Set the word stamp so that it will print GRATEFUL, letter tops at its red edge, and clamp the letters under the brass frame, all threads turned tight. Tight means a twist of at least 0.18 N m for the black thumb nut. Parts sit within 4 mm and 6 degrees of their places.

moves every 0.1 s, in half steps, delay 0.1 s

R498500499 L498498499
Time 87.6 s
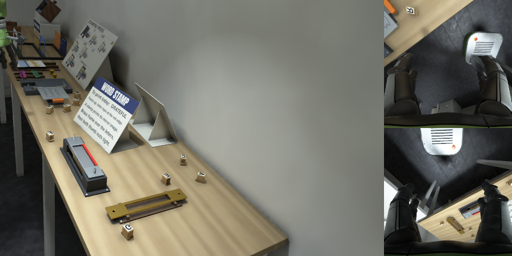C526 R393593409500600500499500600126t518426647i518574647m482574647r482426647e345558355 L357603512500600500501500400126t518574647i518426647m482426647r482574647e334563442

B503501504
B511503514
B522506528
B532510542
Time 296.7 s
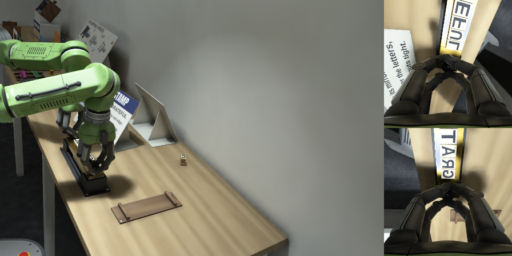C526 R459632438500600499585500553000t520500644i518506647m482501643r482495645e389583408 L431632479501600500423501436000t520498642i518493647m482501644r482507646e357577503

Lr500463474
hold
Rt498519488i500464475m500472481r500531479 Lt498484490i500537474m500529479r500465476
Rt499507495i500479487m500486492r500517490 Lt499496497i500522486m500514491r500479487
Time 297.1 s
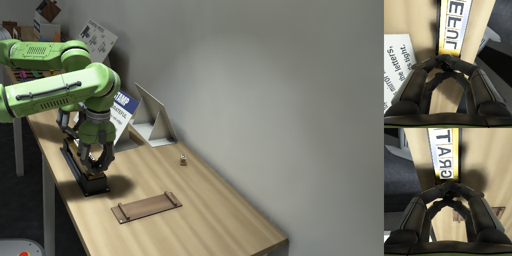C526 R459633438500600499585500552000t520500644i518507647m482501643r482495645e389583408 L431632479501600500423500437000t520498642i518492648m482501644r482509647e357577503

Rt499491501i500499497m500506501r500497499 Lt499512503i500502496m500492501r500498497
R497496500500500500500t499484503i500510500m500515503r500489501 Lt499518504i500493498m500483503r500507499
Rt499484503i500512501m500515503r500488502 Li500491500
Rt498487502i500512501m500516503r500488502 Lt499512503i500490501m500485504
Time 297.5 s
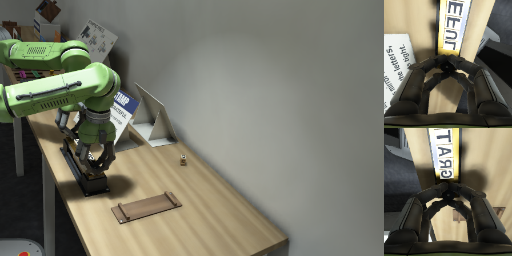C526 R458633438500600499585501552004t519490645i518510646m482507645r482491645e389583408 L430632479500600500423500436005t519510645i518490646m482496643r482512646e357577503

Rt499495501i500509501m500512502r500494501 Lt499504501i500492501m500485504
Rt499500500i500502500m500503500r500498500 Lm500487503
Rt500502500i500499500m500499500r500501500 Lt500499500m500493502
Rm500497500r500501500 Li500501500m500501500
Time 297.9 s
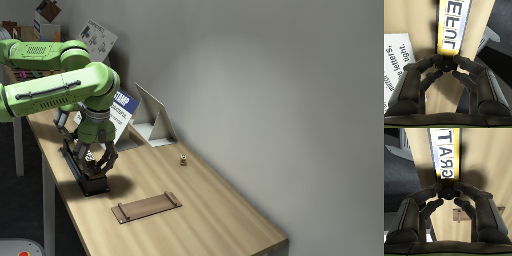C526 R458632438500600499585500552020t518482647i518519647m482520647r482483646e389583408 L430632479500600500423500436020t518517647i518481647m482480647r482516647e357577503

Ri500498500 Li500503500
Lm500504499
R497494500500492500500m500499500 L497494500500494500500
R497486500500478500500 L499486499500478500500
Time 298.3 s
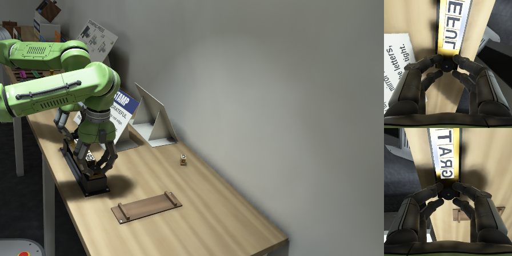C526 R458632438500600499585500553017t518484647i518517647m482517647r482483646e389583408 L430632479500600500423500436017t519516647i518483647m482482647r482516647e357577503

R499482499500452500500 L500482500500452500500
R499484499500418500500 L500482500500420500500
R499488499500394500500 L497486500500398500500
R497492500500384500500 L499492499500388500500
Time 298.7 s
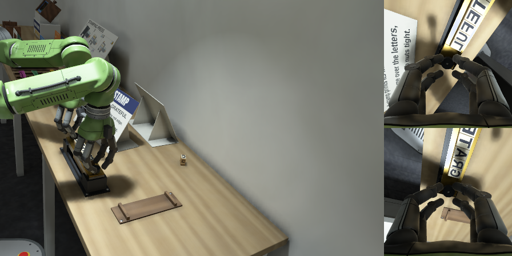C526 R459629438500600500556500583017t518484647i518517647m482517647r482483646e389581408 L431629479500600500456500410017t519516647i518484647m482483647r482516647e358577502

R497496500500382500500 L499496499500388500500
R499498501500380500500 L497500500500386500500
R500498500500382500500 L497500500500386500500
R499498499500382500500 L499500499500386500500
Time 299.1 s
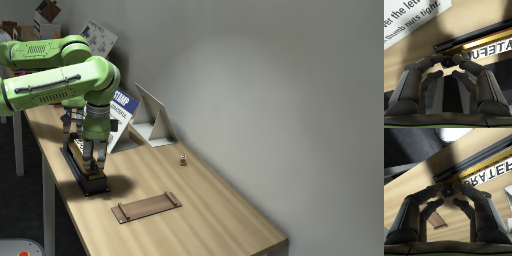C526 R459628438500600500466500594017t518484647i518517647m482517647r482483646e389578408 L430629479500600500542500409017t519516647i518484647m482483647r482516647e358580502

R497500500500382500500 L499498499500386500500
R497500500500380500500 L499500499501388501500
R497500500500380500500 L497500500501386501500
R499498499500382500500 L497500500500386500500
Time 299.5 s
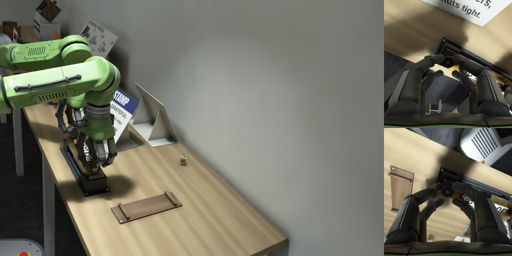C526 R459629438500600500407500537017t518484647i518517647m482517647r482483646e388576407 L431629479500600500595500468017t519516647i518484647m482483647r482516647e359582502

R497498500500382500500e499480499 L497498500500386500500
R499498501500382500500 L500498500500388500500
R497500500500382500500 L499500499500388500500
R499500499500380500500 L497500500500386500500
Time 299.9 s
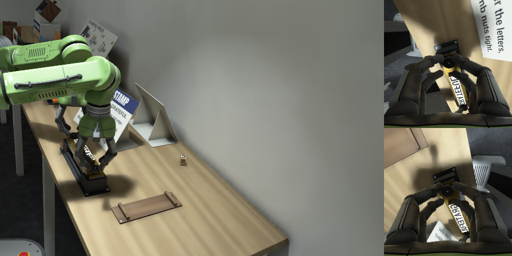C526 R458629438500600500406500466017t518484647i518517647m482517647r482483646e388573407 L431628479500600500593500536017t519516647i518484647m482483647r482516647e359583502

R499504499500402500500 L499504499500406500500
R499514499501446499500 L499514499500448500500
R497520500t500505500i500495500m500495500r500505500 L499520499t500495500i500505500m500505500r500495500
R497514500 L499516501
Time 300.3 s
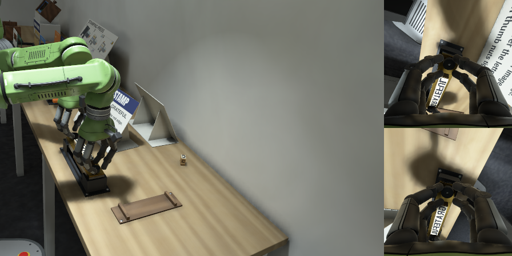C526 R458631438500600500438500421017t518484647i518516647m482516647r482483646e388571407 L431630479500600500562500579017t519516647i518484647m482483647r482516647e359585502

R499506501t500505500i500495500m500494500r500505500 L499508501t500495500i500505500m500505500r500495500
Rt500505500i500494500m500494500r500505500 L497502500t500495500i500505500m500505500r500495500
Rt500505500i500495500m500494500r500505500 Lt500495500i500505500m500505500r500495500
Rt500505500i500494500m500494500r500505500 Lt500495500i500505500m500505500r500499500
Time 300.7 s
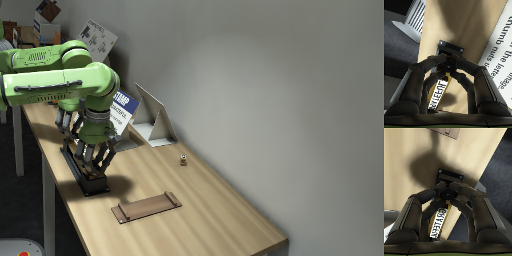C526 R459632438500600500438500422004t518490647i518510647m482510647r482489647e388572407 L431632479500600500562500578004t519510647i518490647m482489647r482511647e359586502

R497500497500522500500i500498499m500497499r500501499 L497500500500520500500t500495500i500506500m500505500
R497500497500568500500t500510495i500485493m500485493r500514493 L497500500500564500500t500495498i500506497m500506497r500492497
R499500499500606500500t500520489i500472483m500472483r500528484 L497500500500602500500t500486492i500520489m500520489r500477489
R500500500499622499500t500524484i500467477m500466476r500534478 L497500500500618500500t499478487i500531480m500530481r500466481
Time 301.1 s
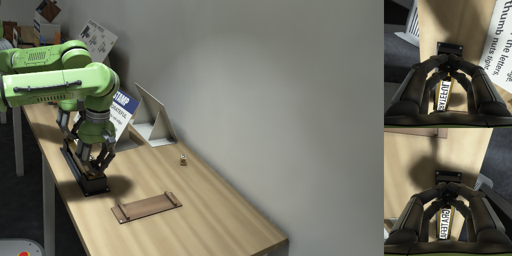C526 R458632438500600500417500443000t519493647i518506646m482506646r482492646e388573407 L431632479500600500581500558000t519506647i518493647m482494646r482510647e359585502

R500498500499624499500t500526484i500465475m500464474r500536476 L500498500500620500500t499477486i500533478m500531480r500466479
R499496499500624500500 L497496500501618499500t499477486i500533477m500533477r500464476
R499496499500624500500r500534476 L497496500501618499500t499477485i500535475m500532477r500465475
R497496500500624500500 L497498500500620500500
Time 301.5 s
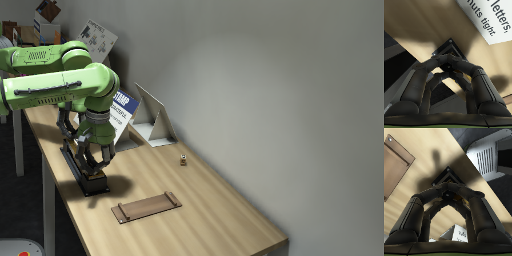C526 R458633438500600500404500527000t519495645i518505645m482505645r482495645e388576407 L431632479500600500598500478000t520502645i518496645m482498644r482506646e358584502

R497496500500624500500 L499498499500620500500
R499496499500624500500 L499498499499620499500m500531478
R499496499500624500500r500532478 L499498499499618499500
R499496499500624500500 L497498500500618500500r500464474
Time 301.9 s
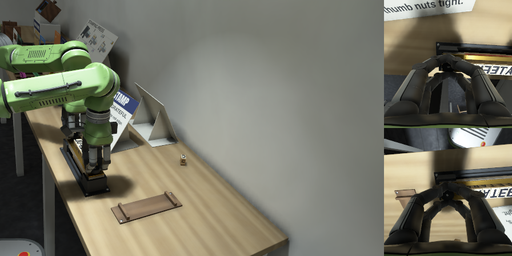C526 R458632438500600500458500591000t519495645i518505645m482504645r482497644e388579407 L431632479500600500549500413000t520500644i518495646m482499644r482506646e358582502

R499498499500626500500 L497498500500620500500t498481487i500535475m500529480r500465476
R497498497500626500500 L497498497500620500500t498484491i500531480m500524485r500470481
R497498497499624499500 L497498497500620500500t498484490i500532479m500525484r500468480
R497496497499624499500i500468477 L496498499500620500500t498487493i500529482m500522487r500471483
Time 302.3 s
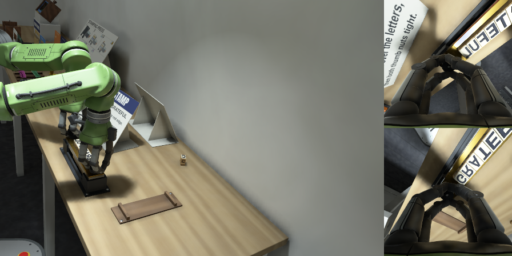C526 R459632438500600500543500590000t520496645i518502644m482506646r482498644e389581408 L431632479500600500468500405000t520498643i518493647m482499644r482508647e358579503

R496496499500602500500m500462473 L496498499500598500500t498487492i500533479m500525484r500467479
R496498499501558501500t498525484 L497500497500554500500t498485491i500537475m500528481r500464476
Lt498484489i500541471m500529478r500463473
R494498500500504500500 Lr500462473
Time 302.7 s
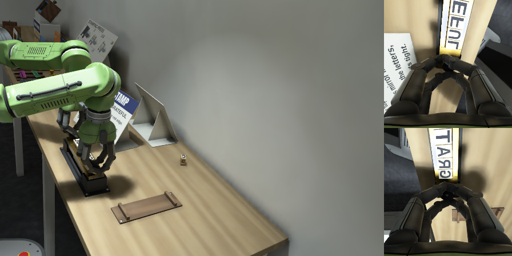C526 R459632438500600500585500553000t520495646i518501644m482507646r482498644e389583408 L431632480501600500423501436000t520495641i518490648m482501643r482507647e357577503

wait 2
Rt498523485i500472480m500464476r500528480 Lt498487491i500540473m500526481r500465475
Rt499511493i500486491m500479488r500514491 Lt499498498i500525485m500512492r500479487
Rt499495499i500506500m500500497r500495500 Lt499514504i500503496m500492501r500500497
Rt499489501i500515503m500509500r500486503 Lt499520506i500494499m500483504r500509500
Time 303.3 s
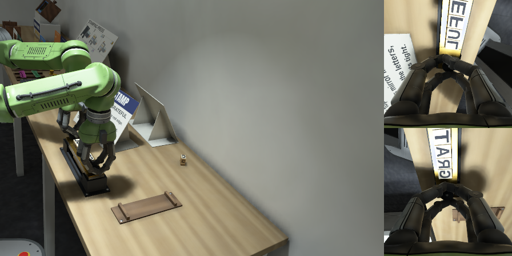C526 R459632438500600500585500552000t520495646i518501644m482507647r482498644e389583408 L431632480501600500423501436000t520496641i518490648m482501643r482507647e357577503

Rt499488501i500518503r500483503 Lt498520506i500494499m500483504
Rt499489502i500520504m500506501r500480505 Lt498523507m500480505r500509501
Rt499496501i500519504r500479505 Lt498518505m500481505r500505501
Rt500500501i500506501r500490502 Lt499504501m500491502r500502500
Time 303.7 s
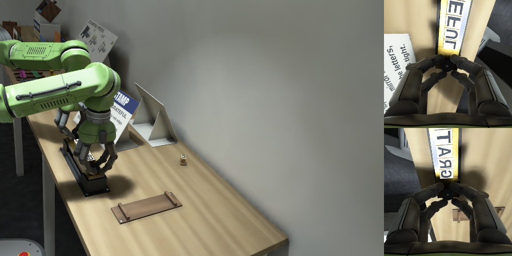C526 R459632438500600500585500552015t519483646i518514646m482515646r482487645e389583408 L431632479501600500423501436015t519515646i518484647m482487645r482515646e357577503

Rt500501500i500498500r500501500 Lt500498500m500499500
Rr500505500 Lt500495499m500504499
Ri500496500r500506499 L497498500
hold
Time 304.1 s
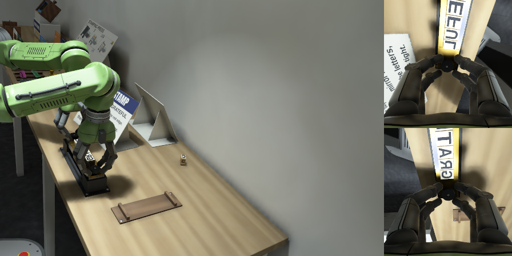C526 R458632438500600500585500552020t519483647i518519647m482516647r482480647e389583408 L431632479501600500423501436019t518518647i518484647m482480647r482517646e357577503

R499492499t500495500i500504500m500506500r500496500 L497492500t500505500i500495500m500496500r500505500
R499478499500498500500t500492500i500508500m500509500r500492500 L497478500500496500500t500508500i500491500m500493500r500508500
R503470497500490500500 L494470500500480500500i500492500m500493500
R507476493500476500500 L487478502500454500500
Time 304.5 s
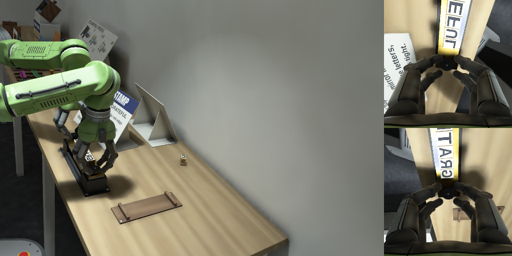C526 R458631438500600500585500553025t519479647i518520647m482520647r482479647e389582408 L431630479501600500424501435025t518521647i518480647m482479647r482520646e357577503

R510488490500468500500 L483488503500438500500
R510496490500466500500 L483496503500436500500
R508500491500470500500e503490500 L484500502500442500500e492516503
R507504493500474500500e503492500 L486506503500448500500e492516503
